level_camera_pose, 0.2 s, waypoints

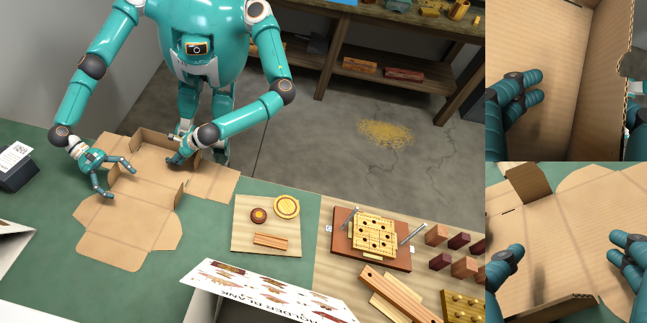R -343 907 573, 77 50 -39, -53 18 -83, 90, tips 0 -54 146, 12 53 146, -12 53 147. L -193 931 732, -59 76 28, 13 -25 96, 52, tips 0 37 145, 12 -32 146, -12 -31 145. Base. Camera 962, 6 80 60, 100 -7 0
R414727393577550461447518417090t500500500i500500500m500500500 L452733433441576528513475596052t500500500i500500500m500500500 B500500500

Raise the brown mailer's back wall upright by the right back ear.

Rt500501500i500501500 L451735433440576526506473596056t500498500i500499500m500493502 B499500500
